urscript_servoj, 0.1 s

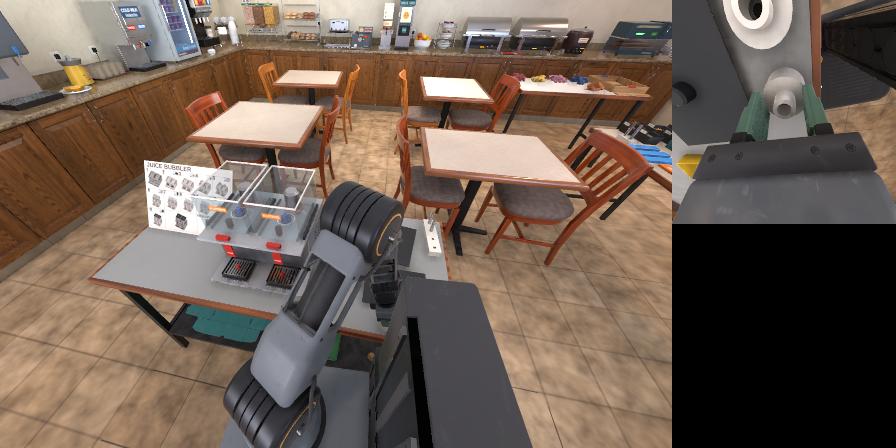R joints 122 37 125 -41 16 -78, -170 -300 794, -21 2 -98, 8 100 0, 42. Torso joints 495. Base. Head -83 43. Camera -50 84 1529, 9 -73 -68, -99 -12 0
servoj([2.1318, 0.6521, 2.1732, -0.7207, 0.2853, -1.3605])
rq_move(141)
set_torso([0.495])
set_base([0.000, 0.000, 0.0000])
set_head([-1.4510, 0.7499])

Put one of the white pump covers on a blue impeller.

servoj([2.1321, 0.6495, 2.1735, -0.7155, 0.2868, -1.3660])
rq_move(250)
set_base([0.000, 0.000, 0.0005])
